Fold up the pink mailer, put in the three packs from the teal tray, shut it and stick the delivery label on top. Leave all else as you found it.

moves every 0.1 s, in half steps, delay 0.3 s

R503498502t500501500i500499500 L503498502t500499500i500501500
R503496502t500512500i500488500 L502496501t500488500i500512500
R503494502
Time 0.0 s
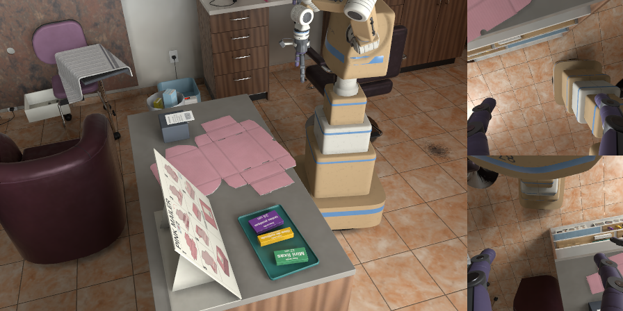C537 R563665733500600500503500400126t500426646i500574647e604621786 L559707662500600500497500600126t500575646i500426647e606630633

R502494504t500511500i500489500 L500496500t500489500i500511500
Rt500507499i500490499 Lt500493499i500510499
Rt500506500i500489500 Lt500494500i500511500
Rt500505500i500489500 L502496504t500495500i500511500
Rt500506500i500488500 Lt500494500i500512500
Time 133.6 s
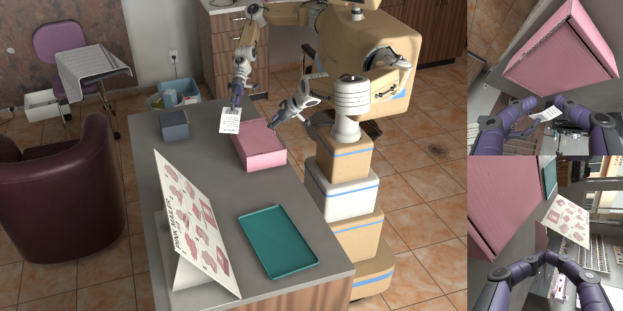C537 R491723618485532407495405468000t500495645i500506646e519669728 L525719586454574548450523417020t500518646i500482646e573646503

R551508475503462500500
R543506479503468500500
R524502491502482501500
hold
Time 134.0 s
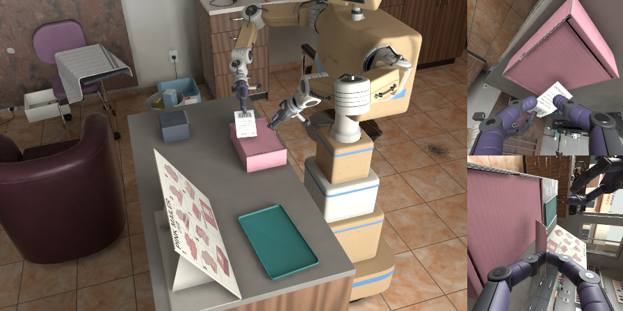C537 R502724613511533406504406467000t500495645i500506646e517668722 L525719586454574548450523417020t500518646i500482646e573646503

R503496502500500500500
hold
R502502501504500501500 L494510508
R500514503512500504500 L473536530
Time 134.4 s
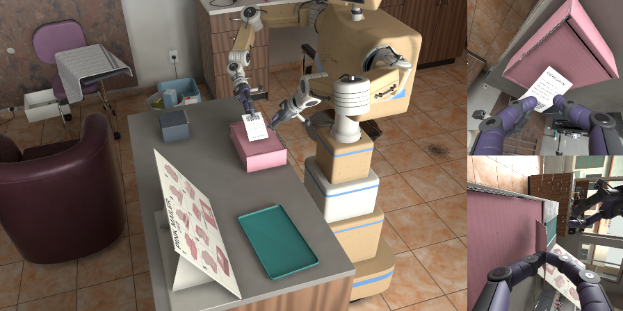C537 R508725611525534409509406467000t500495645i500506646e515668717 L525719586454574548450523417020t500518646i500482646e573646503

R499522504518500506500 L457558545
R500524507521500505500 L455564547
R501524508521500505500 L468558536
R502524507522500507500 L486548519
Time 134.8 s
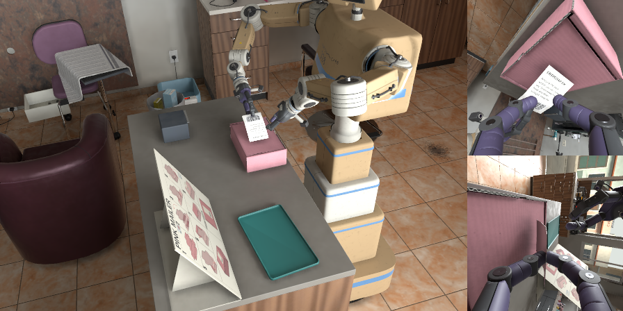C537 R508727611524538411510408463000t500495645i500506646e514667717 L523722589454574548450523417020t500518646i500482646e569649505

R502522504520500507500 L497542508
R502510501 L503534500
R502502501504500501500 L503528500
R502498501 L506530499
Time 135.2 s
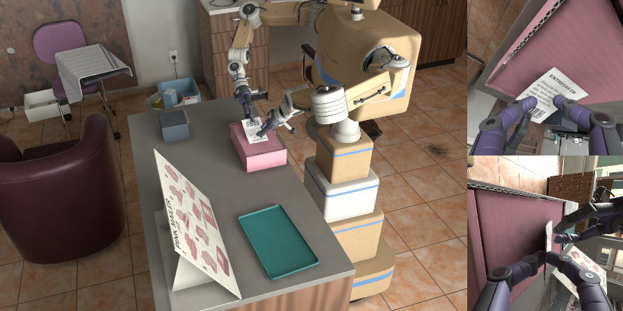C537 R507733613523552417514414450000t500495645i500506646e513663714 L515735596454575548450523417020t500518646i500482646e561659513

L509530502t500506503
Lt500508504
Lt500511506
Lt500513506
